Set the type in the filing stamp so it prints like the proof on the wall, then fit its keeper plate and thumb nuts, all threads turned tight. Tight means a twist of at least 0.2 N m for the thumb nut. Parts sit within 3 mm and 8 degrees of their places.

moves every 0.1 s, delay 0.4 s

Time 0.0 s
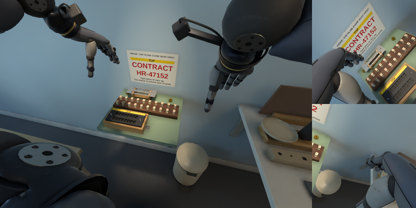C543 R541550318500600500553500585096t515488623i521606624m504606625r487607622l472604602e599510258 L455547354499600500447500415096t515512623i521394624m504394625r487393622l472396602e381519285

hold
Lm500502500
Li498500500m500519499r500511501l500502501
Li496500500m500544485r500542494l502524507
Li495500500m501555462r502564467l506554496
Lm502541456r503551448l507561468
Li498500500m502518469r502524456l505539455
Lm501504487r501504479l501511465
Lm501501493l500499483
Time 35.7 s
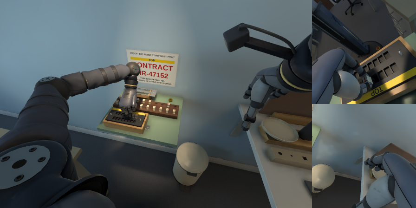C543 R557550303500600500553500585096t515488623i521606624m504606625r487607622l472604602e614513242 L464615360500600500522500597000t516464624i516445626m507457567r490459560l479460554e415559334

L500495500500499500500t500504500i499494500e499494500
L500489501500494500500t500506500i499492500m500500502r500500502l500500502
L501485502500486500500t500505500m500500505
L502487507500473500500t500503500r499500503
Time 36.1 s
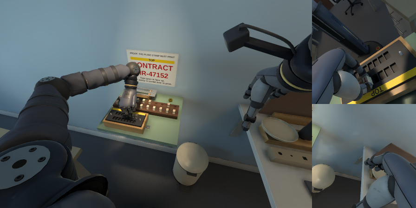C543 R557550303500600500553500585096t515488623i521606624m504606625r487607622l472604602e614513242 L464615360500600500522500597000t515466624i516444626m507457567r491459560l479460554e415559334

L503492512500462500500t500501500m500500505l500500502
L503496514500457500500t500499500m500500502r500500502
L503499514500455500500m500500502r500500502l500500502
L504500514500454499500
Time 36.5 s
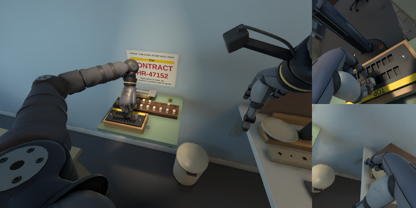C543 R557550303500600500553500585096t515488623i521606624m504606625r487607622l472604602e614513242 L464611360500600500512500599010t515471624i515436626m507457569r491459562l479460556e414557334

L504500513500454499500r500501501e477493483
L503499512501455500500r500501501l500501501
L503499512501455500500
L503500512501455500500
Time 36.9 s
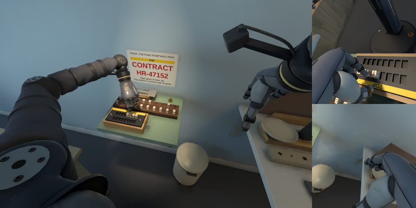C543 R557550303500600500553500585096t515488623i521606624m504606625r487607622l472604602e614513242 L466609366499600500451500587011t515472624i515434626m507457573r490459564l478460558e408557330

L503500512501455500500
L503500511501456499500l501500500
L504501511501457499500
L504502510501459500500
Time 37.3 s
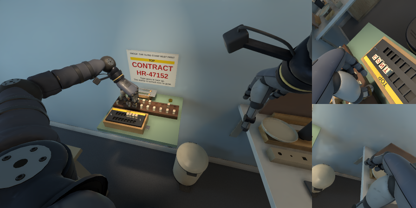C543 R557550303500600500553500585096t515488623i521606624m504606625r487607622l472604602e614513242 L468609372499600500406499535011t515471624i515434626m507457574r490460566l478461559e398554323

L504503510500461500500
L503505509500463500500
L503508508501464501500
L503510508501464501500
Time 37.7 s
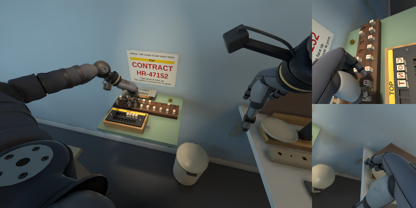C543 R557550303500600500553500585096t515488623i521606624m504606625r487607622l472604602e614513242 L469610377500600499405499468011t515471624i515434626m507457574r490460566l479461559e391552316

L502513506501466500500
L502514503501471500500
L501509501501483500500e507502508
L500503500500494501500
